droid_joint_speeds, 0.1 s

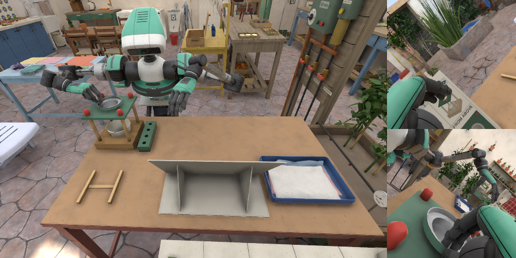R joints 100 92 -69 117 153 -75 -64, 375 -223 238, 1 42 -91, 0 91 42, 0, tips 15 42 123, 23 53 125, 6 52 125, -10 43 56, -22 42 51. L joints 78 65 -32 122 75 -73 25, 529 193 280, 31 -15 -94, -85 40 -34, 96, tips 15 10 124, 21 -104 125, 3 -104 125, -12 -105 121, -28 -103 103. Torso joints 162. Base. Camera 1163 283 696, -77 -3 -63, -2 100 -3

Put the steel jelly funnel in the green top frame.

[-0.02, 0.00, -0.02, 0.01, -0.01, 0.02, -0.03, 1.00, 0.000, 0.000, 0.000, 0.000, 0.000, 0.000, 0.000, 0.000, 0.000, 0.000, 0.000, 0.000, 0.000, 0.000, 0.000, 0.00, 0.00, 0.00, 0.00, 0.00, 0.00, 0.00, 0.00, 0.000, 0.000, 0.000, 0.000, 0.000, 0.000, 0.000, 0.000, 0.000, 0.000, 0.000, 0.000, 0.000, 0.000, 0.000, 0.000, 0.000, 0.000, 0.00]
